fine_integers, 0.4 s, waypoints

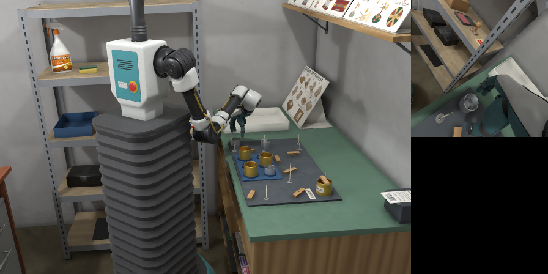R 462 -166 87, 0 0 -100, 44 90 0, 65, tips 15 7 124, 24 87 126, 6 87 125, -10 40 66, -21 39 60. Base. Camera -1217 -1194 850, 75 55 -37, 58 -81 -3
46213,-16605,8750,7155,30582,20,6504,1512,679,12436,2387,8680,12556,638,8688,12547,-957,3994,6588,-2144,3923,5954,0,0,0

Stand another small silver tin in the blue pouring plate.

47186,-14672,6279,5324,30947,-16,6495,1520,632,12437,2390,8729,12551,633,8747,12547,-962,3986,6557,-2087,3922,5891,-9,-8,0
